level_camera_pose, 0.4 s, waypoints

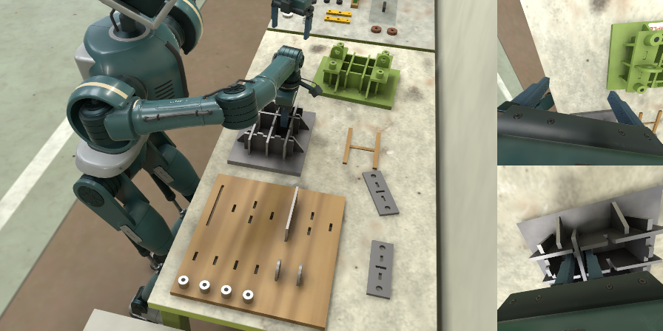R 110 964 1141, 0 100 0, -25 0 -97, 22. L 137 856 1463, 0 100 1, 81 1 -58, 110. Base. Camera 1875, 0 71 70, 100 0 0
R527741535500600500475500403022 L534714616500600501581501442110 B500500500

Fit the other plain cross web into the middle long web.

R527725531500600500484500401026
